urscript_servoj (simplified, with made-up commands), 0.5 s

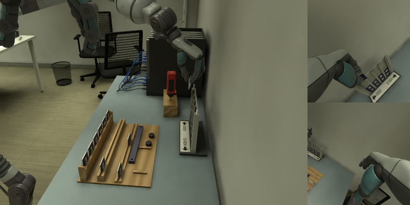R joints 16 124 23 119 101 -58 45, 605 -339 1339, 0 0 -100, 100 0 0, 119, tips 21 -14 152, 30 130 154, 6 130 155. L joints 129 43 -121 88 78 -38 40, 878 228 1047, 4 -1 -100, -97 25 -4, 0, tips 21 -48 153, 30 -68 154, 6 -68 154. Torso joints 490. Base. Camera 808 -720 1433, -7 88 -47, 100 8 0
right: servoj([0.2719, 2.1631, 0.4080, 2.0784, 1.7703, -1.0077, 0.7840])
right: rq_move(0)
right: set_thumb([0.021, -0.014, 0.152])
right: set_index([0.030, 0.130, 0.154])
right: set_middle([0.006, 0.130, 0.155])
left: servoj([2.2596, 0.7586, -2.1158, 1.5412, 1.3695, -0.6668, 0.6954])
left: rq_move(255)
left: set_thumb([0.021, -0.048, 0.153])
left: set_index([0.030, -0.068, 0.154])
left: set_middle([0.006, -0.068, 0.154])
set_torso([0.490])
set_base([0.000, 0.000, 0.0000])

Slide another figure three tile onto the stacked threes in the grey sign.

right: servoj([0.2740, 2.1632, 0.4090, 2.0787, 1.7714, -1.0087, 0.7842])
left: servoj([2.2432, 0.7123, -2.1473, 1.4917, 1.2149, -0.7351, 1.0123])
left: set_thumb([0.023, -0.062, 0.148])
left: set_index([0.030, -0.060, 0.151])
left: set_middle([0.006, -0.063, 0.152])
